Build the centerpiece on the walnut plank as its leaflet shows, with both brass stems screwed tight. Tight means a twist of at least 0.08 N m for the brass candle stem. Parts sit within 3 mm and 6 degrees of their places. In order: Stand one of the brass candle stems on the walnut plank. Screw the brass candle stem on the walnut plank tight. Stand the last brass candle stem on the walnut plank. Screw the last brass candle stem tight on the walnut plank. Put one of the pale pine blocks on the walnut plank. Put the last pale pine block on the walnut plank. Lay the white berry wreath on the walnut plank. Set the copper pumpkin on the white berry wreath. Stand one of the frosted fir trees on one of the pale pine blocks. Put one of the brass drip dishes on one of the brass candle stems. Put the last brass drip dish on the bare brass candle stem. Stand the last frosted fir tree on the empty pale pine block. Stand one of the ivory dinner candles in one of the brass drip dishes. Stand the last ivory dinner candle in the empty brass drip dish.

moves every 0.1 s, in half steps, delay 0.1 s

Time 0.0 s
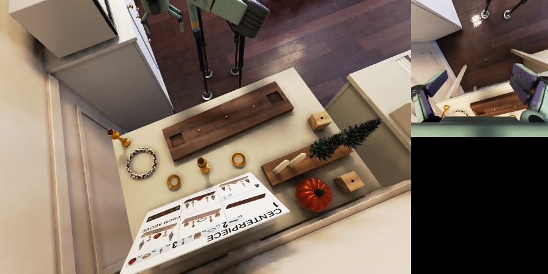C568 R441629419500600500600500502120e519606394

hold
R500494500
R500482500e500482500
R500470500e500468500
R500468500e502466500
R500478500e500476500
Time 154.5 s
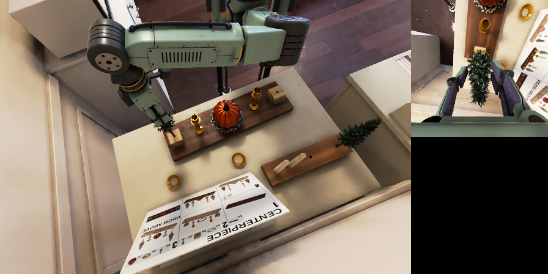C568 R446617319500600500552500415049e530581340

R500520500
R500518500
R500514500
R500508500
R500504500
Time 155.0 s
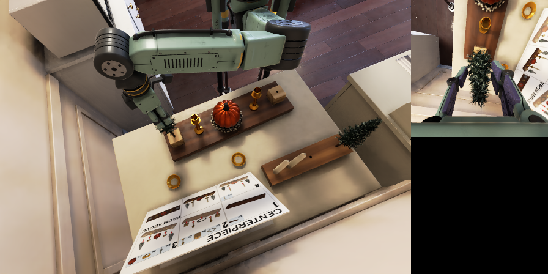C568 R446622319500600500552500415049e531583339

hold
hold
hold
R500510500500500500507
R500522500
R500530500e504506497
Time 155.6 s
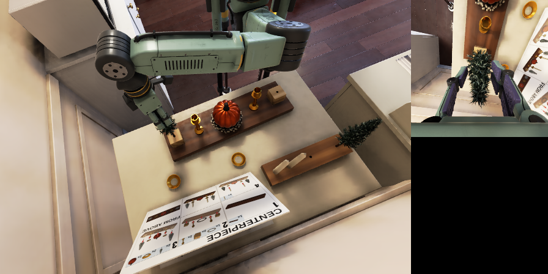C568 R446624319500600500552500415049e531584338

R498528500500500500515
R500516500
hold
R500500500500500500493
hold
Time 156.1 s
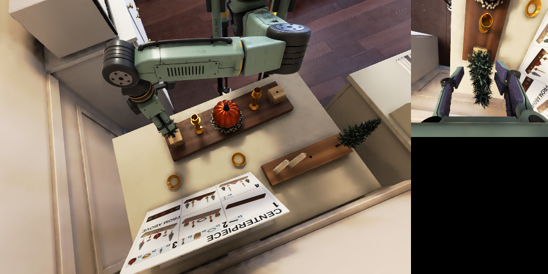C568 R446628319500600500552500415063e532585338

hold
hold
hold
R500500500500500500513
hold
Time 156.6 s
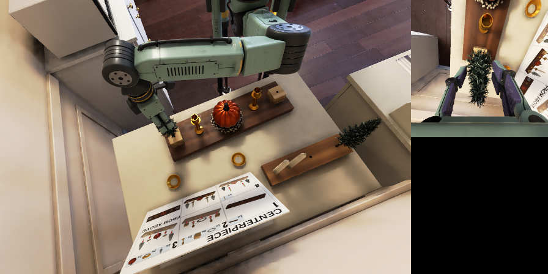C568 R446628319500600500552500415053e532585338

hold
hold
hold
hold
hold
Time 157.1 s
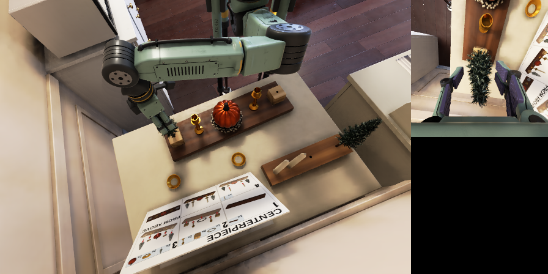C568 R446628319500600500552500415066e532585338

hold
hold
R500488500
R500474500
R498458498
R495450495500496500500
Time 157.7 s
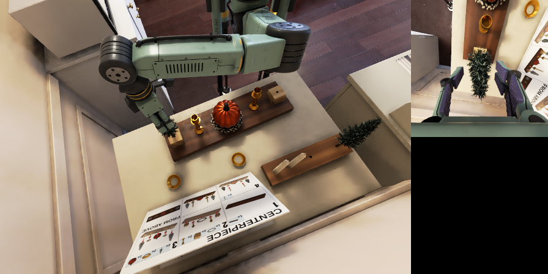C568 R445623319500600500553500415066e531583339

R482458479500492500500
R472476459500488500509e453490501
R465506435500482500500e446502496
R466532421500478500500e447518490
R481556420500478500500e462532485
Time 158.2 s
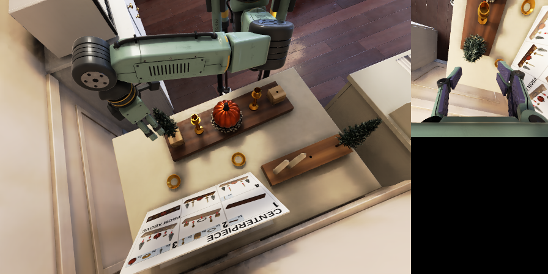C568 R439620306500600501563501422075e519583338

R497572423498480500500e482538481
R507586429498480500500e496544480
R513592439498480500500e504546481
R514598446498478500500e509548482
R515598450498480500500e509546484
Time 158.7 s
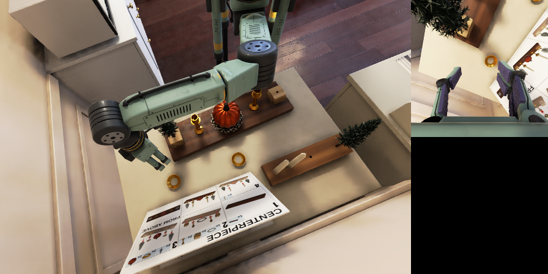C568 R440642289501600501577500436075e517594333

R514598455498480500500e507546484
R512598457498480500500e503548485
R510590466498482500500e502542489
R509580474498486500500
R505558483498490500500
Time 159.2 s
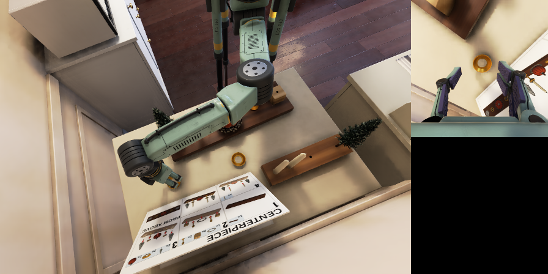C568 R443666279501600500586500449075e517606330

R502536491500492502500
R500518498
hold
R500502500
hold
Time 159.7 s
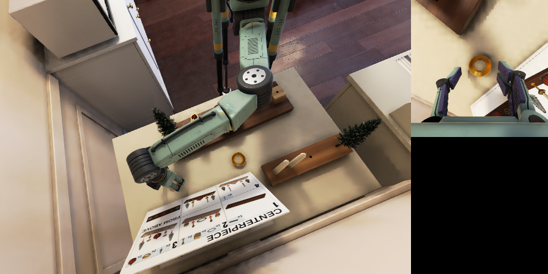C568 R443672278500600501588500452075e517609329

hold
R502516498498500498500
R502530498
R500536500
R500528500
R500518500
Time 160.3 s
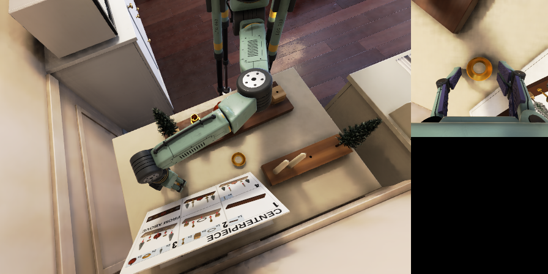C568 R443678278501600500588499452075e518613329

hold
hold
R500498500500500500469
hold
R500500500
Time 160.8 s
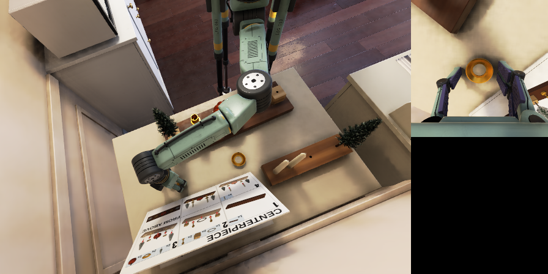C568 R443679278501600500588499452068e518613329

hold
hold
hold
hold
hold
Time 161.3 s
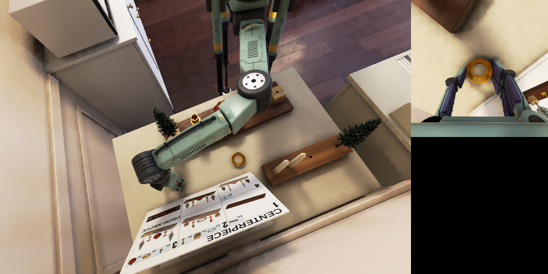C568 R443679278500600500588499452052e518613329

R500498500
R500484500e498484502
R500468500
R500456500
R500456500
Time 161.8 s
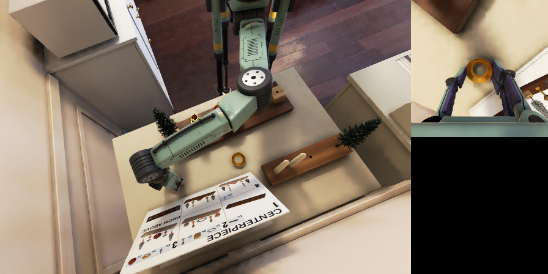C568 R443673278500600499588499452052e517610329

R500468500
R500484500
hold
hold
hold
R507492507
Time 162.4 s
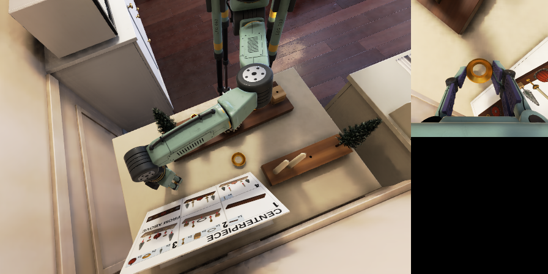C568 R443669277500600500588499452052e517608330

R515482515
R530462531
R543448545e563458512
R553436553e573450519
R558430560e574450522
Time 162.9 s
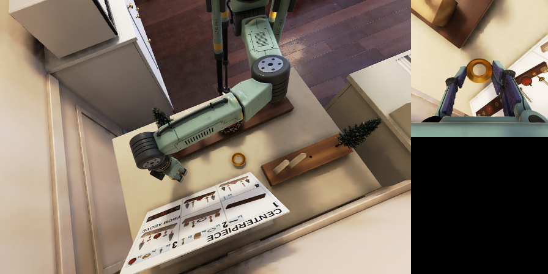C568 R452658286500600499588499452052e530600332

R559426564e574454526
R556428567e569456531
R553430573504500499500e565472528
R546434579e557488524
R535444587
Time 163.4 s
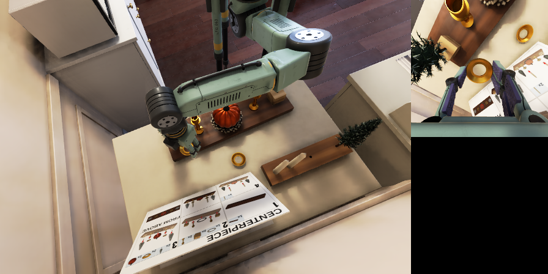C568 R466640305500600499588500452052e549591339

R524458595
R512482595
R502502585e521488514
R497514560e512492508
R497518537
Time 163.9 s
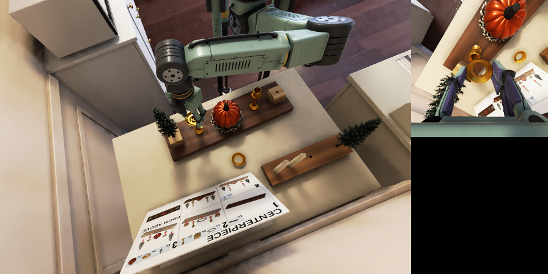C568 R469636326501600499588499452052e557587344

R497516517
R499510506
hold
hold
hold
R500508500
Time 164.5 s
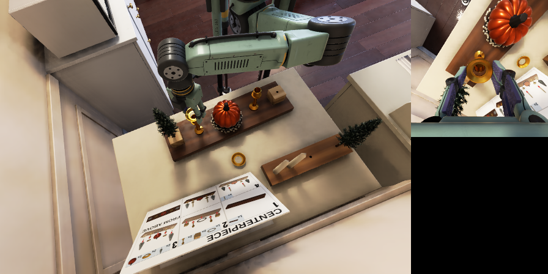C568 R469638329500600500588500452052e557588344

R500516500
R500520500
R498520500
R498522500
R500524500
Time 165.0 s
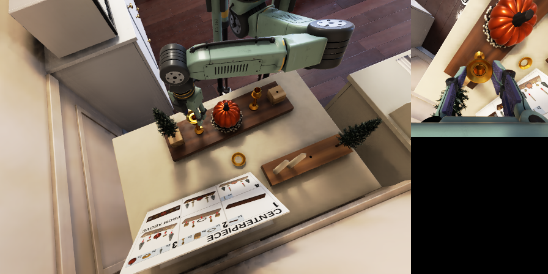C568 R469643329501600500588500452052e557590343

R500524500
R500522500
R500516500
R500508500
R500504500
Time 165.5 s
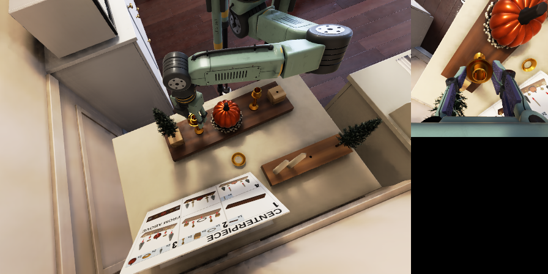C568 R469648329500600500588500452052e558592342

hold
hold
R500502500502500500515
hold
hold
hold
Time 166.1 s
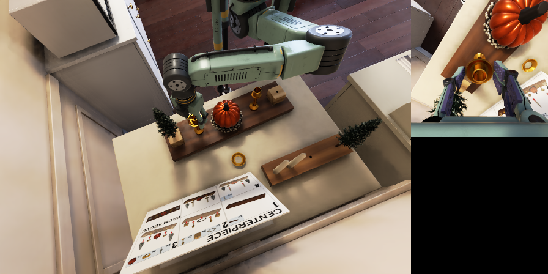C568 R469648329501600501588500452066e558593342

hold
hold
R500492500e503490506
R500482500
R502468500
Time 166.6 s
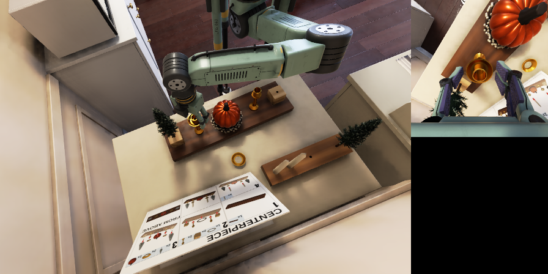C568 R469646329500600501588500452067e558591343

R502456498
R514452487500498500508
R532458474500492500500
R553476457500482500500e537492523
R569498444500472500500e548500527
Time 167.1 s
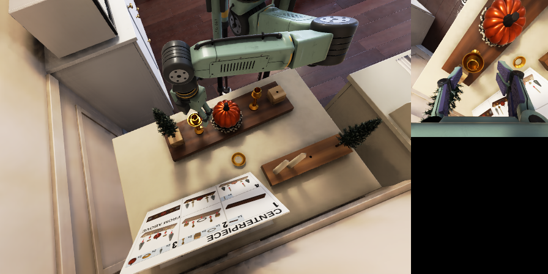C568 R475636323500600501591500458075e561588346

R575522437500466500500e552512525
R575546437500466500500e547522520
R570562442498466500500
R564570449498468498500
R560576454498468498500
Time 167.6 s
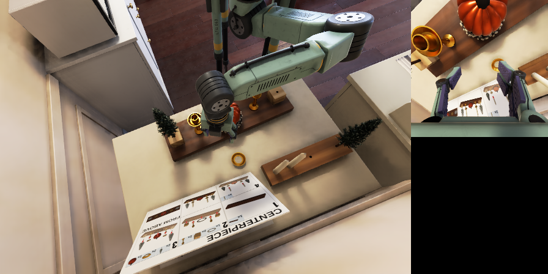C568 R494648308500600501599501487075e573594351

R560582454500470498500e530534508
R553580459500478500500e526534507
R543572467e519534504
R530560478
R516542487
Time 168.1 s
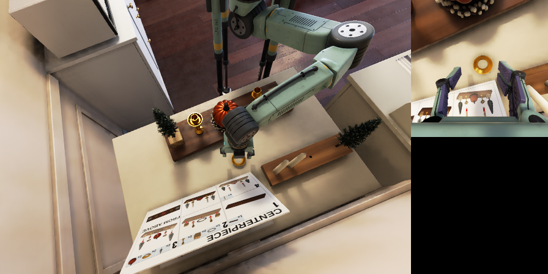C568 R506668299500600501600500503075e579604352

R507524495
R502514498
hold
R500502500
hold
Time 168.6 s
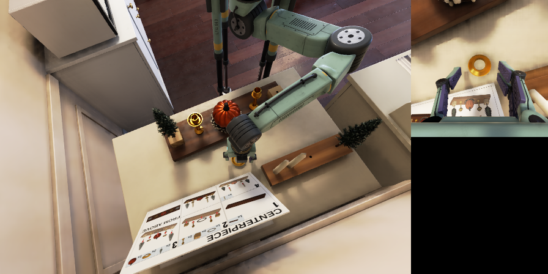C568 R507672298500600500600500502075e579606352

hold
R500514502
R500530502
R500536502
R500530500498500498500
R500516500
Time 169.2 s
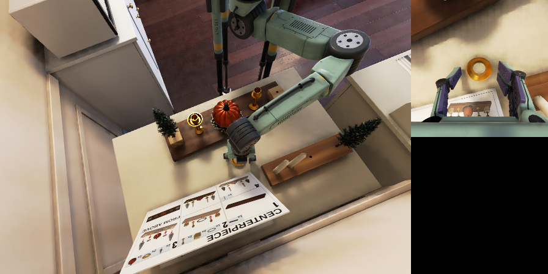C568 R508678298500600500600500502075e580609351

hold
R500500500
R500500500500500502468
hold
R500500500500500500500
hold
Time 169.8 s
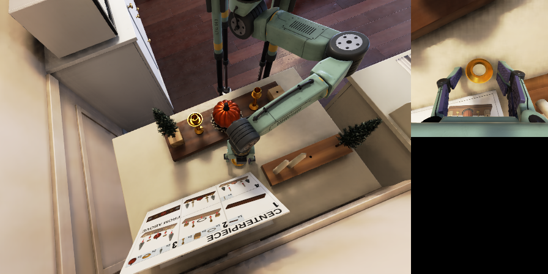C568 R508679298500600500600500502067e580610352

hold
hold
hold
hold
R500496500e498490500
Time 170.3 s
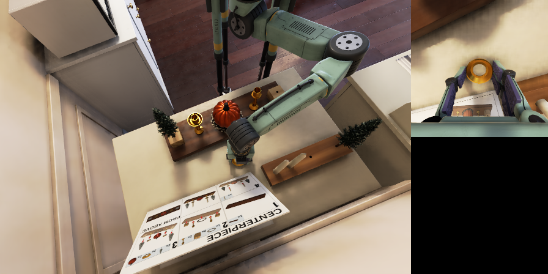C568 R507679298500600500600500502052e580610352

R500484500
R500468500
R500458500
R500458500
R500468498
